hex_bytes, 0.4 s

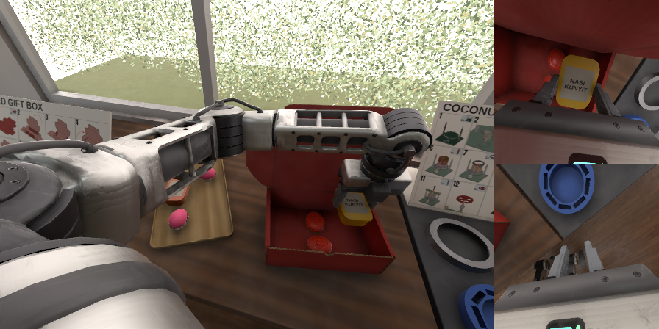R 397 366 7, 11 98 13, 75 0 -66, 31. L 242 388 323, 1 99 17, 100 0 -8, 65. Base. Head 42 40. Camera 514, 0 65 76, 100 0 0

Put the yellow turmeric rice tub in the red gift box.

800800800800800800B8780183C806800800800778800800800800800
